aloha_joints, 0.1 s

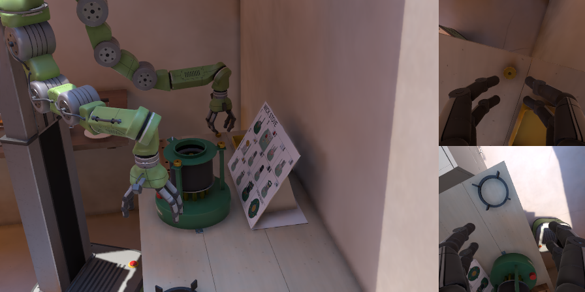R joints 31 24 58 22 133 131 -81, 551 -480 249, 0 0 -100, -100 -5 0, 119, tips 19 -67 146, 18 68 147, -18 67 147, -18 -68 147. L joints 27 11 26 56 143 114 -27, 499 407 50, 0 -1 -100, 79 61 -1, 40, tips 19 28 146, 18 -28 147, -18 -28 146, -18 28 146. Torso joints 815. Base. Camera 1011 -1473 1034, -23 84 -48, 97 25 -2
[0.467, 0.190, 0.450, 0.982, 2.489, 1.991, -0.470, 0.32, 0.019, 0.028, 0.146, 0.018, -0.028, 0.147, -0.018, -0.028, 0.146, -0.018, 0.028, 0.146, 0.545, 0.424, 1.017, 0.377, 2.315, 2.282, -1.422, 0.94, 0.019, -0.067, 0.146, 0.018, 0.068, 0.147, -0.018, 0.067, 0.147, -0.018, -0.068, 0.147, 0.815, 0.000, 0.000, 0.000]

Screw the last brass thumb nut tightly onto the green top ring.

[0.474, 0.199, 0.424, 0.977, 2.516, 1.941, -0.434, 0.32, 0.019, 0.028, 0.147, 0.018, -0.028, 0.147, -0.018, -0.027, 0.146, -0.018, 0.028, 0.146, 0.545, 0.424, 1.017, 0.377, 2.315, 2.282, -1.423, 0.95, 0.019, -0.067, 0.146, 0.018, 0.068, 0.147, -0.018, 0.067, 0.147, -0.018, -0.067, 0.147, 0.815, 0.000, 0.000, 0.000]
